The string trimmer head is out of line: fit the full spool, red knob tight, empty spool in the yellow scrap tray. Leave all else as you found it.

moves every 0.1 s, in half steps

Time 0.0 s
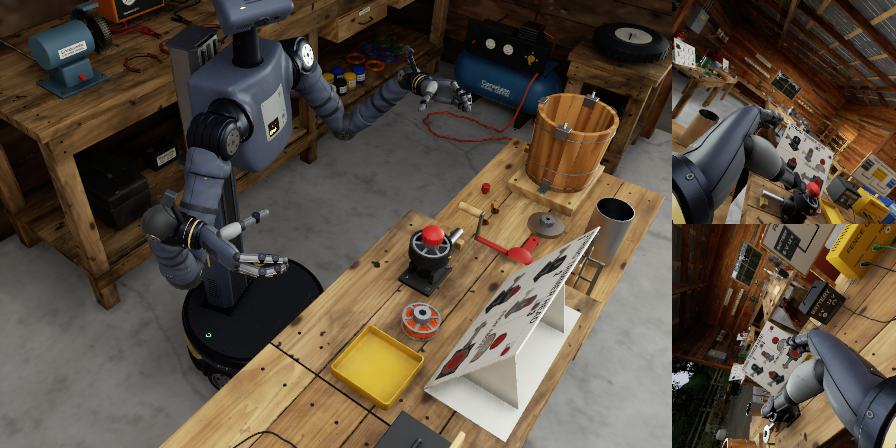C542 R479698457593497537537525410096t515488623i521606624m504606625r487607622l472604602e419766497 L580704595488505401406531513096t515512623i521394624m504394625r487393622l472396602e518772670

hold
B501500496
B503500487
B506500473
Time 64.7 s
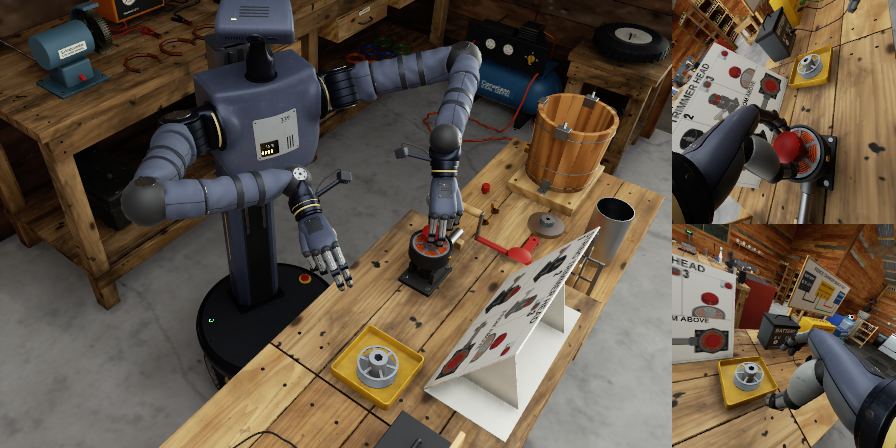C542 R513727461538586467514459410075t515502624i524591626m506592626r490540566l479539560e418686467 L569739508500600500504500600050t515487624i525423625m506422625r490458559l478459553e591678608

L502500499t499504500i500495500m500496500l500500499
L500500500500504500500t500505500i499493500m500495500r500500502l500501501
Lt501502500i499496500m500497500r500502504
Lt501500500r500500504l501502503
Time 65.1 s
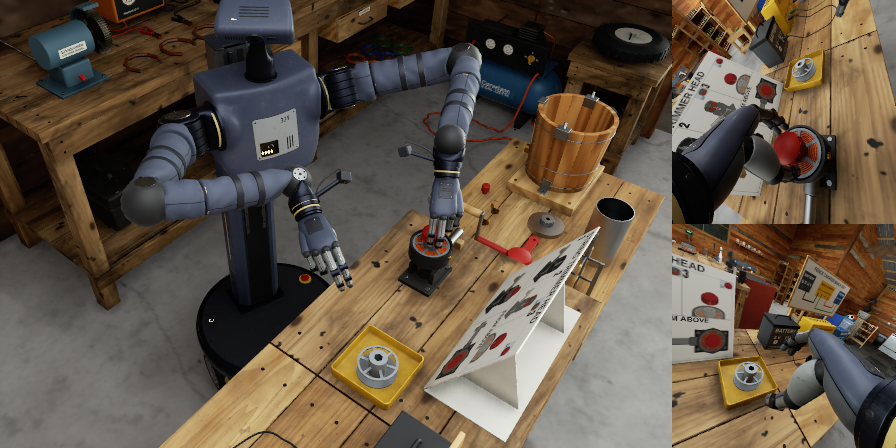C542 R513727461538586467514459410075t515502624i524591626m506592626r490540566l479539560e418686467 L569739508500600500508500600060t515491624i524416625m506416625r490459561l478460554e591680609

Lr500500503l501502503
Lr500500502l501501503
Lr500500502
L500500502r500500502l500500502
Le498494500
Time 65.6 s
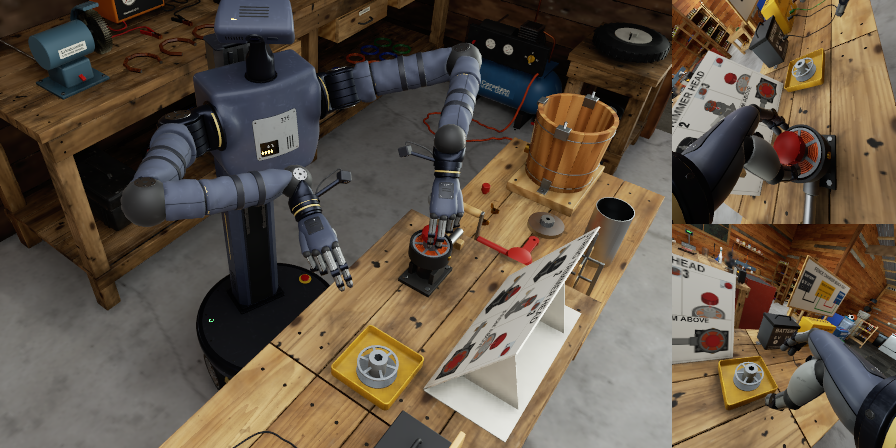C542 R513727461538586467514459410075t515502624i524591626m506592626r490540566l479539560e418686467 L569739508500600500508500600059t515490624i524416625m506416625r490459564l479462558e591680609

Lr500501501
L500500500l500499501
Lr500501501
L500500500500488500500
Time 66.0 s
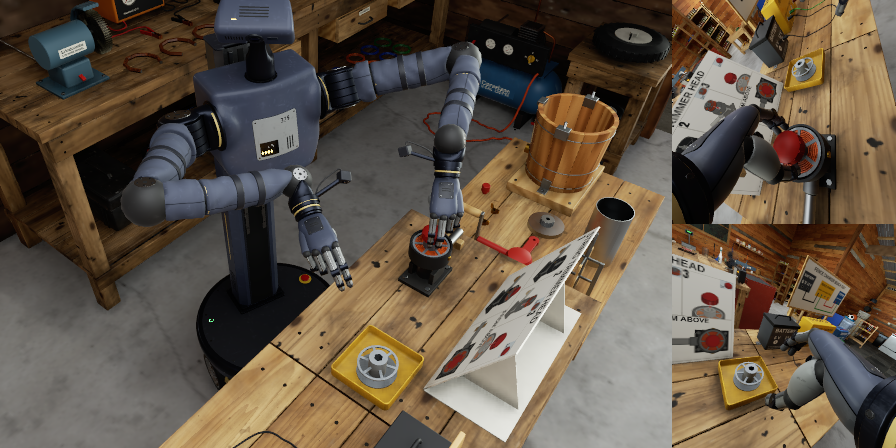C542 R513727461538586467514459410075t515502624i524591626m506592626r490540566l479539560e418686467 L569739508500600500508500600059t515490624i524416625m506416625r490460566l479461559e591679609

L500500500500460500500e499498496
L498500501500438500500e503512486
L498500500500424500500e503510472
L500500498500412500500
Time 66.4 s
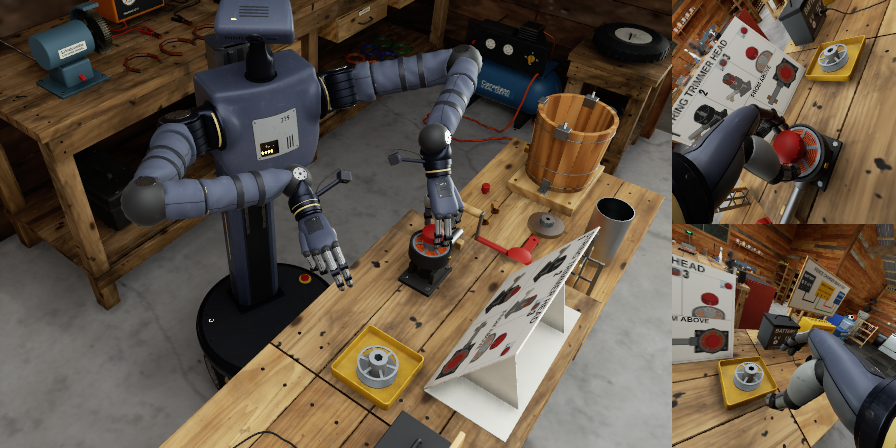C542 R513727461538586467514459410075t515502624i524591626m506592626r490540566l479539560e418686467 L569739509500600500466500594059t515490624i524416625m506416625r490460566l479461559e591680606

L500500498500402500500
L499498498500396500500
L498498500502392499500
L498500500502390499500
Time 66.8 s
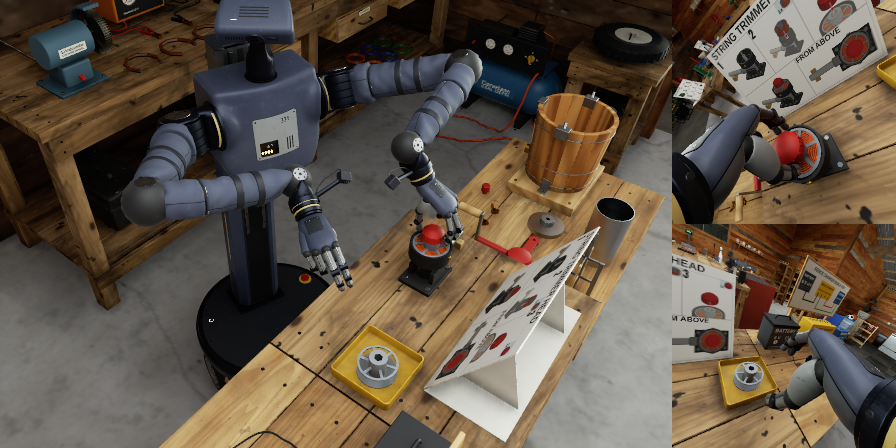C542 R513727461538586467514459410075t515502624i524591626m506592626r490540566l479539560e418686467 L569739508499600500410500544059t515490624i524416625m506416625r490460566l479461559e587675588

L500500500502390499500e460486404
L500500500502390500500e452478412
L498500501502390500500e443466420
L498498501502390500500e449478432
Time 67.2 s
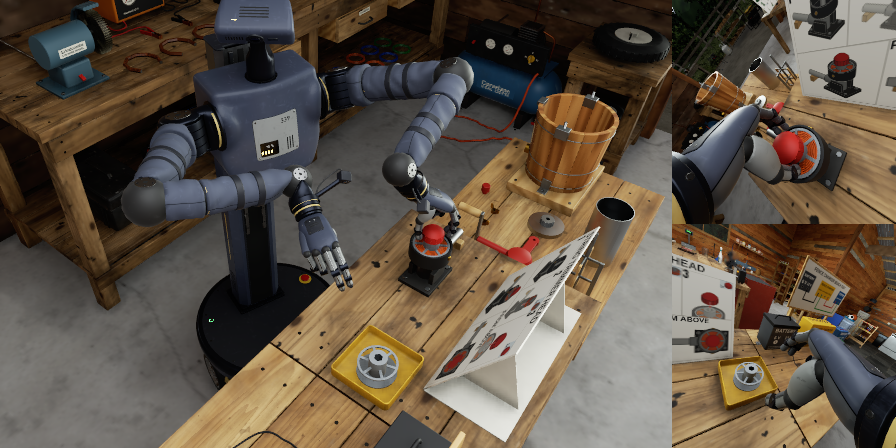C542 R513727461538586467514459410075t515502624i524591626m506592626r490540566l479539560e418686467 L569739508500600500407500462059t515490624i524416625m506416625r490460566l479461559e577670569

L498498500502390500500e458496442
L500500500500392500500
L502500500500392500500
L502500500500392500500
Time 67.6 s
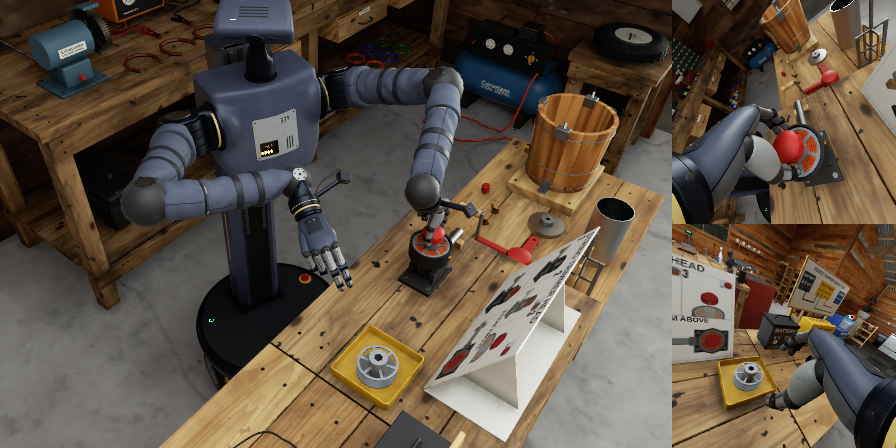C542 R513727461538586467514459410075t515502624i524591626m506592626r490540566l479539560e418686467 L569739508500600500456500410059t515490624i524416625m506416625r490460566l479461559e571673559

L500500500500392500500e502524490
L500500502500392500500
L500500502500392500500
L502500500500392502500
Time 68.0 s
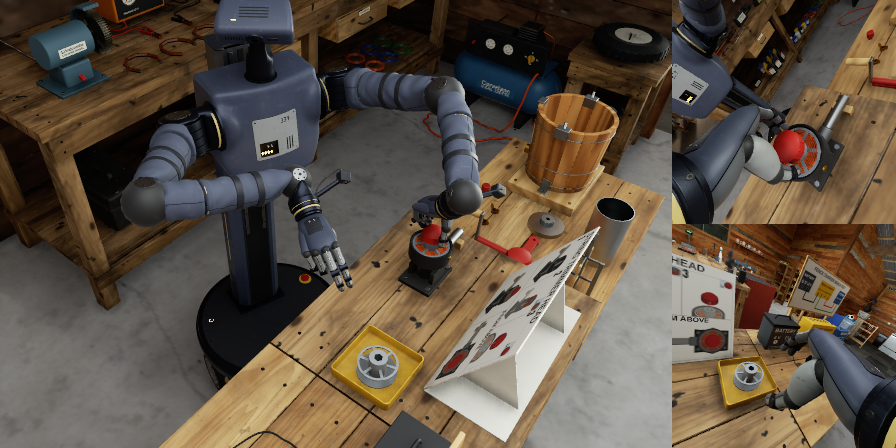C542 R513727461538586467514459410075t515502624i524591626m506592626r490540566l479539560e418686467 L569739508501600500547500412059t515490624i524416625m506416625r490460566l479461559e573678560

L502500500498392501500e537500552
L501500502498390500500
L500498502500390500500
L500498502498392500500
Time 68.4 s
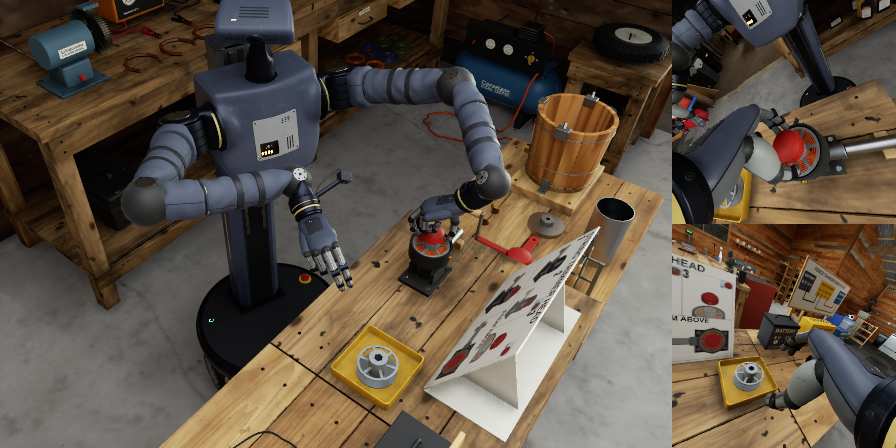C542 R513727461538586467514459410075t515502624i524591626m506592626r490540566l479539560e418686467 L569739508500600501597500476059t515490624i524416625m506416625r490460566l479461559e582677573

L500500502498392500500t500495500i500505500m500505500e540496605
L500500502498390501500e535502609
L500498502496402501500t500495500i500505500m500505500
L498498501496442499500t500496500i500505500m500505500
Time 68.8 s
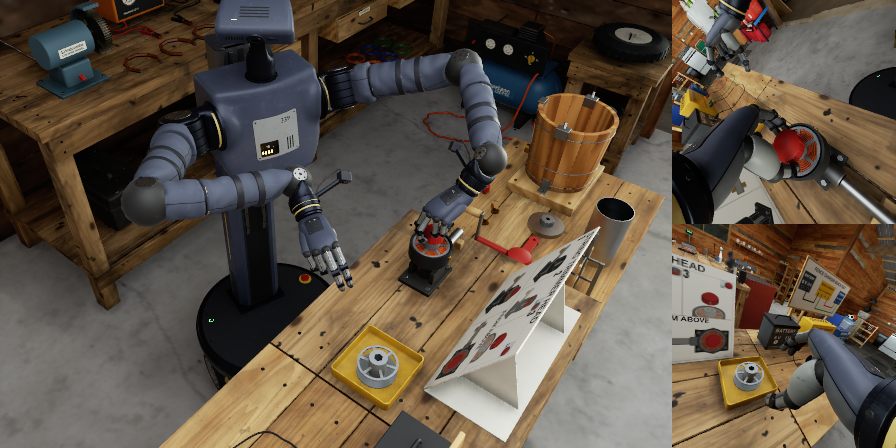C542 R513727461538586467515459410075t515502624i524591626m506592626r490540566l479539560e418686467 L569739508500600501585500553050t515486624i524420625m506421625r490460566l479461559e588675594

L496498499498492500500t500496500i499500500
L500500498500548500500t500499500i499501500m500501500
L502500499500590500500t501489498i499505499m500504498r500500498l500500499
L500500500500608500500t501480496i499511498m500509497r500500497l501500497
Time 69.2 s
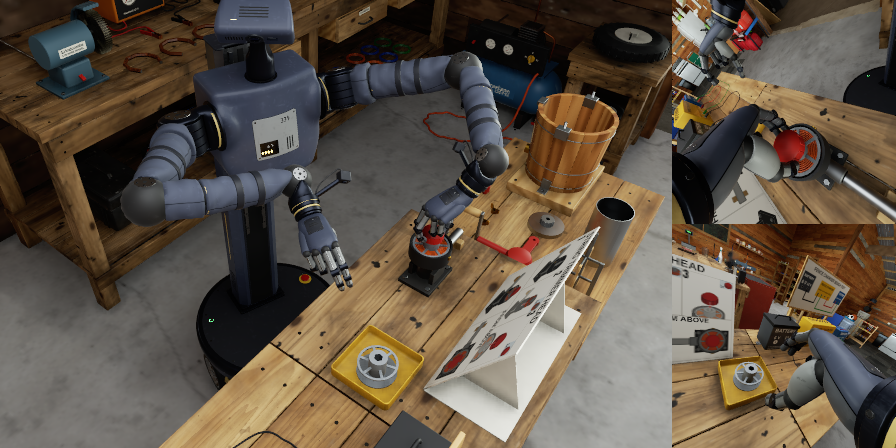C542 R513727461538586467514459410075t515502624i524591626m506592626r490540566l479539560e418686467 L569739508500600500593500537048t515484625i523421626m506422626r490460566l479461559e588678588

L498500501500610500500t501476494i499514497m500513496
L498500501500610500500t501478495i499514498r500500497l501499497e462510404
L500498502500610500500t501477495i499514498m500513497r500500497
L500498502500610498500t501479496m500512497r500500497l500500498e456496427
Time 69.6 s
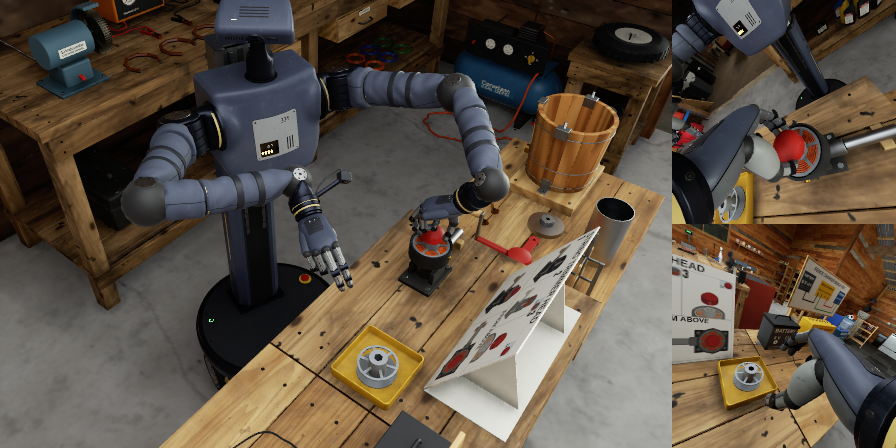C542 R513727461538586467514459410075t515502624i524591626m506592626r490540566l479539560e418686467 L569739508500600499590500456044t515482624i524422625m506423625r490460562l479460556e580681568

L500498502500610498500t501480496i499512498m500511497r500500497l500500498
L501498502502608500500t501482497i499511499m500510498l500500498
L502498500502608500500t501484497i499510499m500509498r500499497l500499498e470478472
L502498500500610498500t501485498i499509499m500508498l500499498e472458487
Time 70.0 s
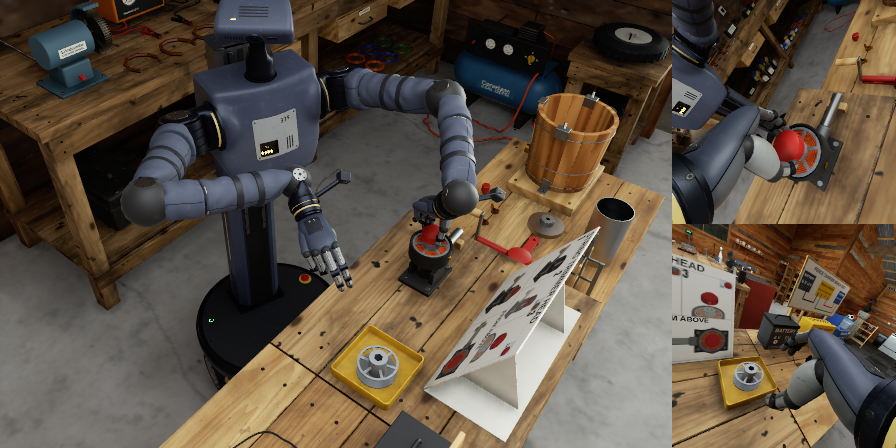C542 R513727461538586467514459410075t515502624i524591626m506592626r490540566l479539560e418686467 L569739508499600500517500402045t514483624i524423626m506423625r491460558l479460553e573678559

L502500500500610498500t501487498i499508499m500508498e475446500
L502500500500608500500t502488498m501507498r499499499l500499499
L502498500500608500500i500507499l500499499
L502498500500608500500r499499499e511468538
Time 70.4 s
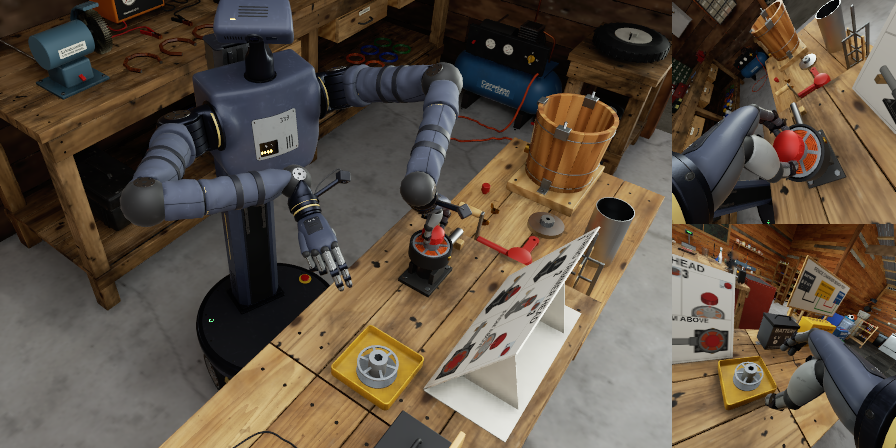C542 R513727461538586467514459410075t515502624i524591626m506592626r490540566l479539560e418686467 L569739508500600500439500421045t514483624i524423626m506424625r490459557l478458551e571669562

L502500499500608500500t502487498r500499499
L502500499500610500500t502486498r500498499
L502498499500610500500
L502498499500608500500
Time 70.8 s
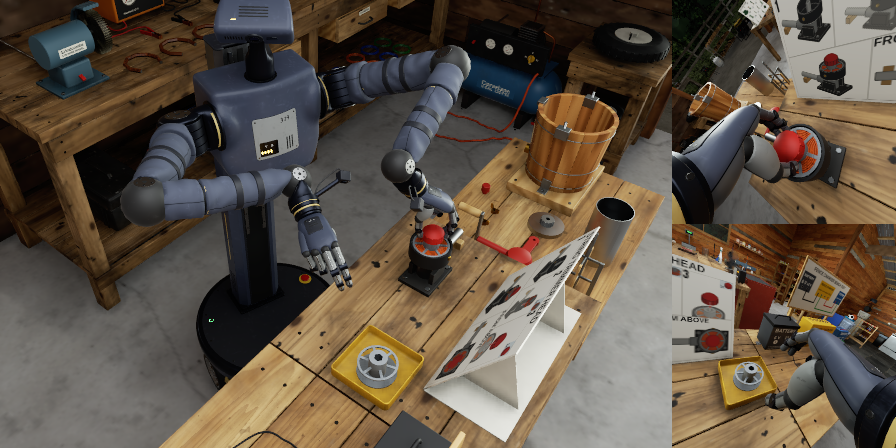C542 R513727461538586467514459410075t515502624i524591626m506592626r490540566l479539560e418686467 L569739509499600500402499483045t514484624i524424625m506424625r490457556l478458551e577665575

L500500498500608500500
L500500498498608500500
L500498498498608500500
L500498500500602500500
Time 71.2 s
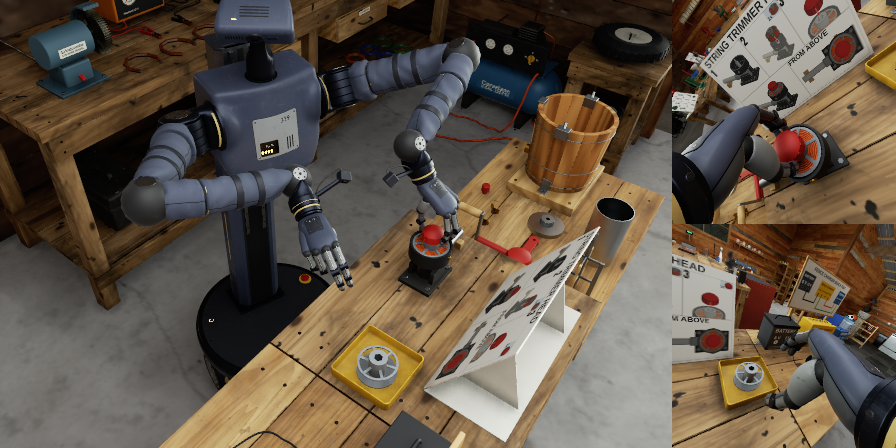C542 R513727462538586467515459410075t515502624i524591626m506592626r490540566l479539560e418686467 L569739508500600500421499561045t514484624i524424625m506424625r490457556l478458551e587670595

L500500500500596500500t502488498i499505499m500505499e521532575
L498500500498588500500t500495500i499502500m500502500
L498498500498580500500t499500500i500499500m500499500
L500498500498572500500t499502500i500499500m500498500
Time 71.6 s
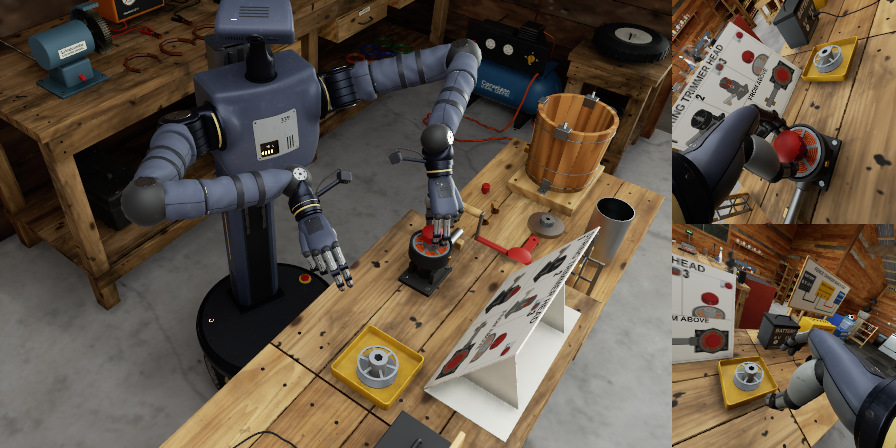C542 R513727461538586467514459410075t515502624i524591626m506592626r490540566l479539560e418686467 L569739508500600501486500599047t515485624i524422626m506423626r490457556l478458551e590677608

L500500498498548501500t500503500i500497500m500497500
Lt500504500i500496500m500496500
L500500500500504500500t500505500i500495500m500495500r500502504l500501503
Lt500503500m500496500r500501503
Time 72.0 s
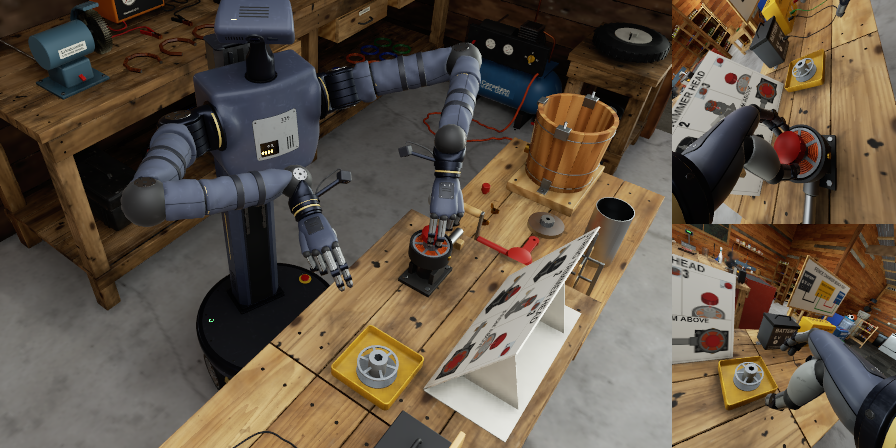C542 R513727461538586467514459410075t515502624i524591626m506592626r490540566l479539560e418686467 L569739508500600499508501600056t515489624i524418625m506419625r490457557l478458552e591680609

L500500502t500501500r500502507l501502506
L500500502500498500500r500500504l500501503
L500500502502474500500r500500504l500500503
L500500502502446500500r500500502l500500502e500498492
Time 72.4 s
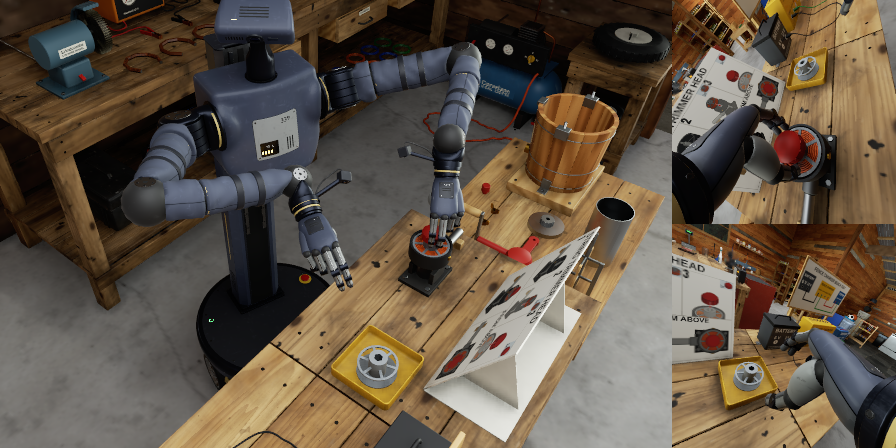C542 R513727461538586467514459410075t515502624i524591626m506592626r490540566l479539560e418686467 L569739508500600500500500600059t515491624i524417625m506417625r490459563l478460557e591679609

L498500500500430498500r500500502e505514481
L499502498500420498500
L499500498500410500500r500501501l501500501
L499498498500402500500r500501501
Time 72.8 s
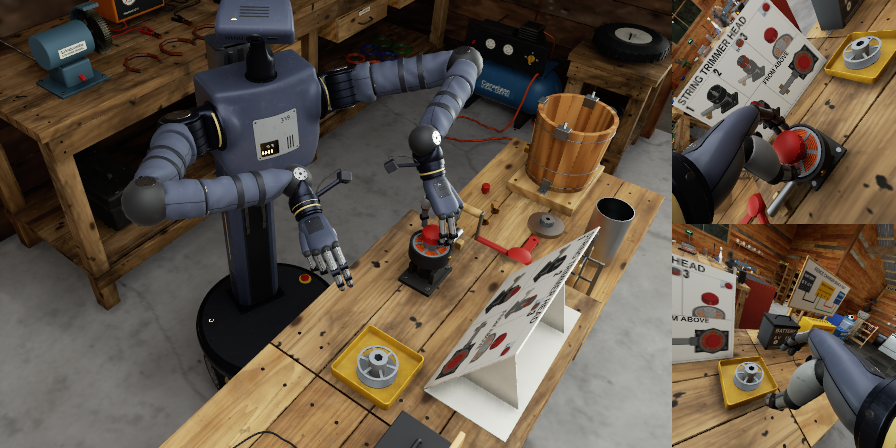C542 R513727461538586467514459410075t515502624i524591626m506592626r490540566l479539560e418686467 L569739508500600500443500582059t515490624i524417625m506417625r490459565l478460558e590678601

L498500500500396500500l500501501
L500500500502392499500l500501501
L500500500502390499500e459478397
L498500500502390499500
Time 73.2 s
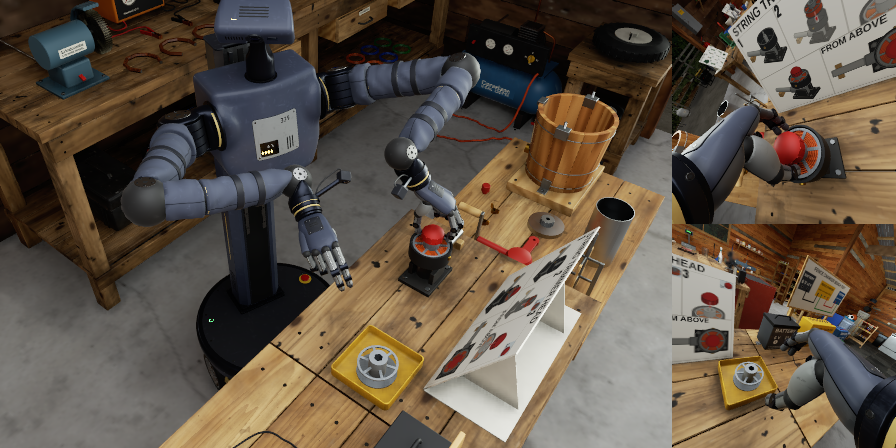C542 R513727461538586467514459410075t515502624i524591626m506592626r490540566l479539560e418686467 L569739508500600499401500516059t515490624i524417625m506417625r490460566l479461560e584673581

L498502500502390500500e449478413
L498502501502390500500e442468424
L500498502502390500500e452484437
L500498500502390500500e465504448
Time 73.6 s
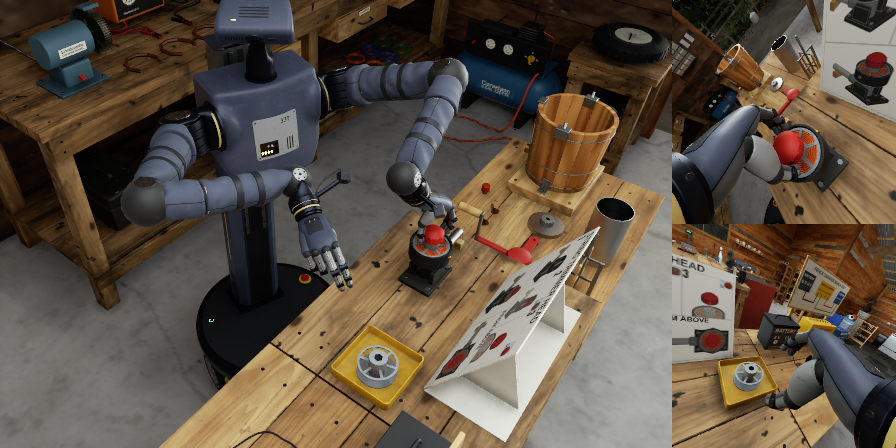C542 R513727461538586467514459410075t515502624i524591626m506592626r490540566l479539560e418686467 L569739508500600500416500446059t515490624i524417625m506417625r490460566l479461560e573669565

L500500500500392500500
L500500500500392500500
L500500500500392500500
L500500500500392500500e507524496
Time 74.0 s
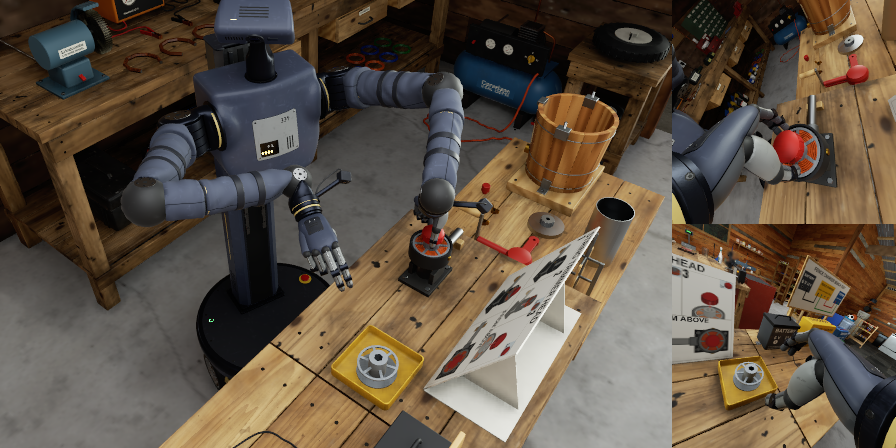C542 R513727461538586467514459410075t515502624i524591626m506592626r490540566l479539560e418686467 L569739508500600500495500400059t515490624i524417625m506417625r490460566l479461560e571675558

L501500502500392500500
L501500502500392500500
L501502502500392502500
L502500500498392501500e539496559
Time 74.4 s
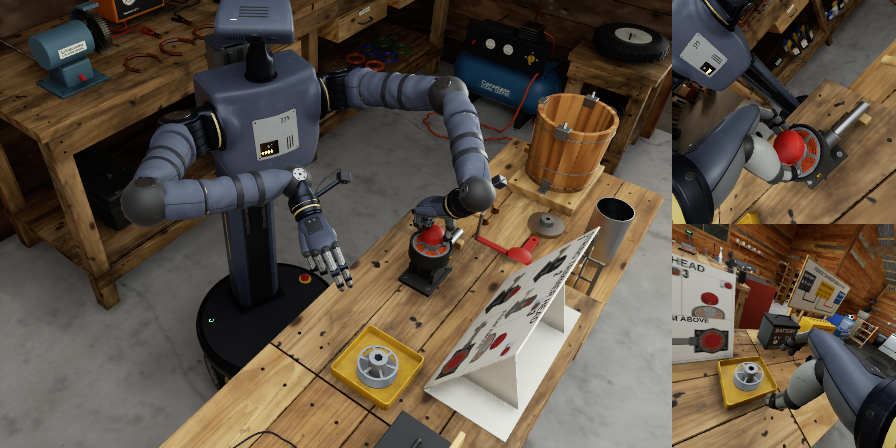C542 R513727461538586467514459410075t515502624i524591626m506592626r490540566l479539560e418686467 L569739508500600501570500429059t515490624i524417625m506417625r490460566l479461560e576679563

L500498500498390500500
L500498502498390500500
L500500502498392500500e543498601
L500500502498392500500t500495500i500505500m500505500
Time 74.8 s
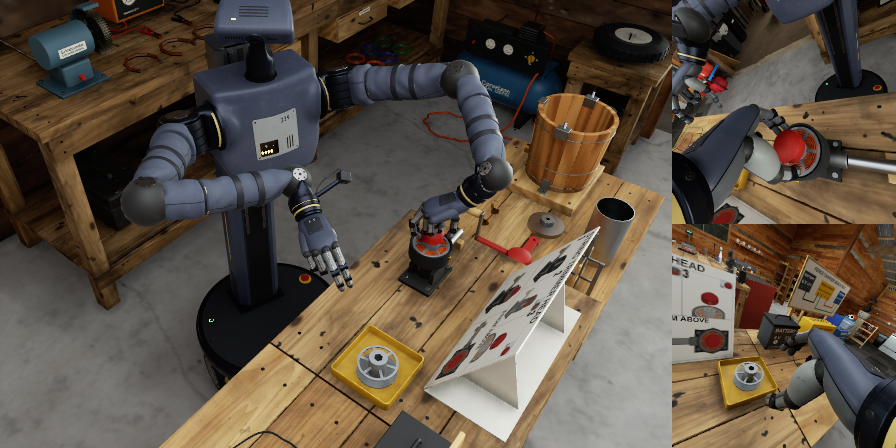C542 R513727461538586467514459410075t515502624i524591626m506592626r490540566l479539560e418686467 L569739508501600501600499504059t515490624i524417625m506417625r490460566l479461560e585677581

L500500502498390500500e528496606
L498498501498416501500t500495500i500505500m500505500
L498496501496460501500t500496500i499500500m500505500
L500498500496516499500t500496500
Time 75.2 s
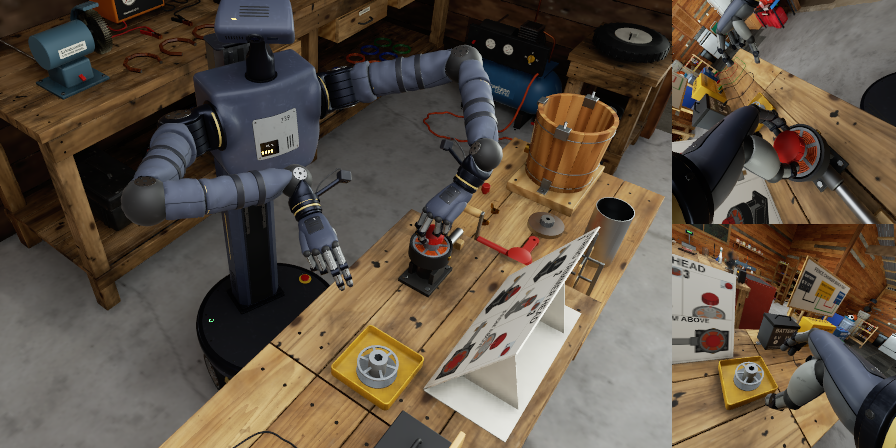C542 R513727462538586467514459410075t515502624i524591626m506592626r490540566l479539560e418686467 L569739509500600500580500560049t515485624i524421626m506422626r490460566l479461560e589675597

L500502498499570498500t501500500i500501500m500501500
L500502498500600500500t501491499i500507499m500505498r500500499l500500499
L500502500502608500500t501481497i499511499m500510497r500500497l501500497
L500502502500610500500t501475494i499514498m500513496
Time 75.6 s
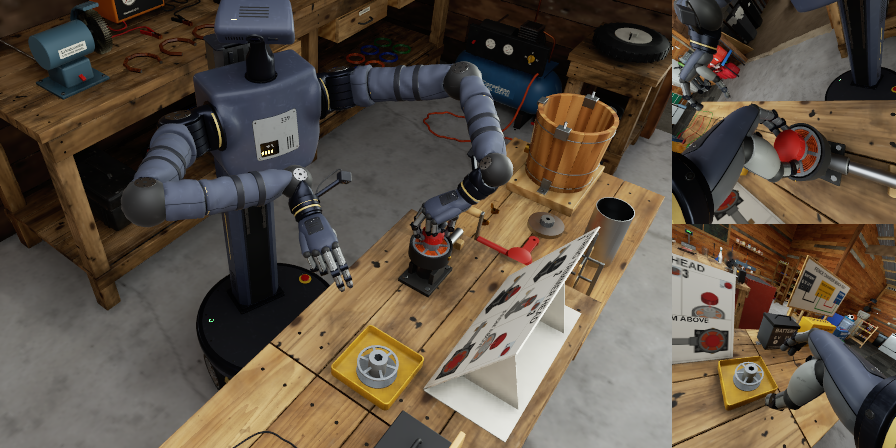C542 R513727461538586467514459410075t515502624i524591626m506592626r490540566l479539560e418686467 L569739508500600500600500498045t516483624i524422625m506423625r490460564l479461558e586680581

L500500502500610500500t500477495r500500497l501499497e457502407
L500500502500610498500i499514498m500513497r500500497l501499497
L500500502500610498500t501480496i498513498
L500500502502610499500t502482497i498511499m500510498r500500497l500500498e460492445
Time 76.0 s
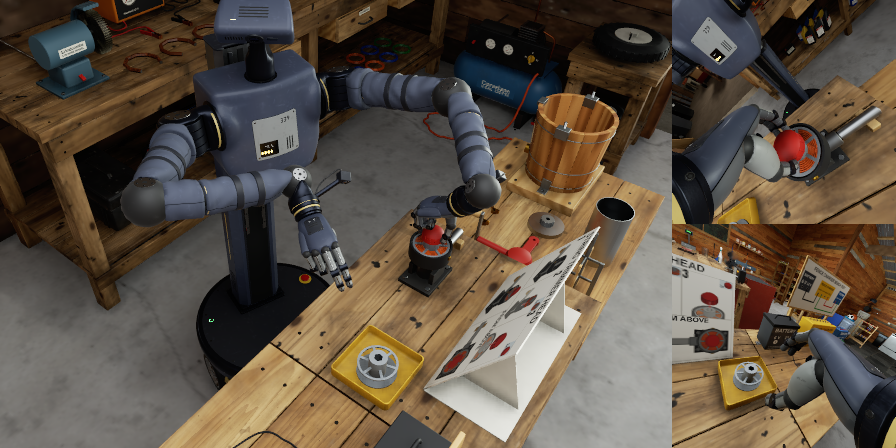C542 R513727461538586467514459410075t515502624i524591626m506592626r490540566l479539560e418686467 L569739508500600499565500424044t514482624i524423625m506424625r490460561l479460555e577681563

L502500500500608498500t502485497i499509499m501509498l500500498e464476462
L502500500500608500500t501486498i499508499m501508498r500499497l500500498
L502500500500610500500t501488498i499508499m501507498l500499498e475454494
L502500500500610500500t501489498i499507499
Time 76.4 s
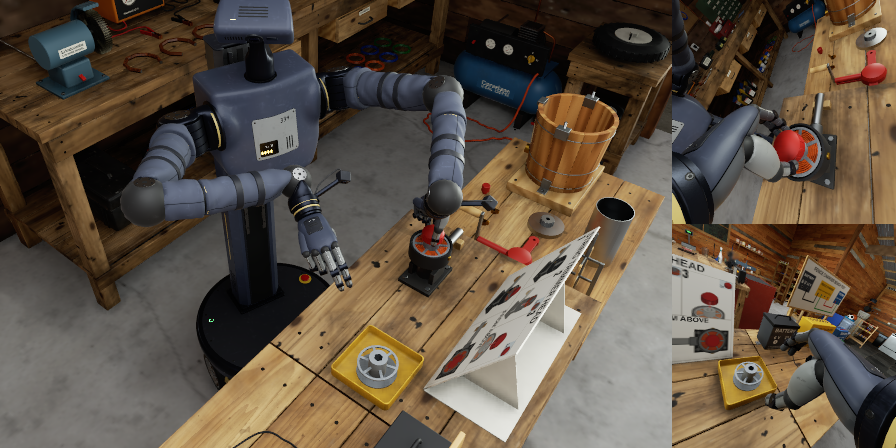C542 R513727461538586467514459410075t515502624i524591626m506592626r490540566l479539560e418686467 L568739508499600500499500400045t514483624i524423626m506424625r490459558l479460553e571674558

L502500500500608498500r499499499
L502500499500608500500i499506499l500499499e508466533
L502500499500608500500t502486498i499507499r500499499
L502500499500608500500t503485498m500508498r500498499
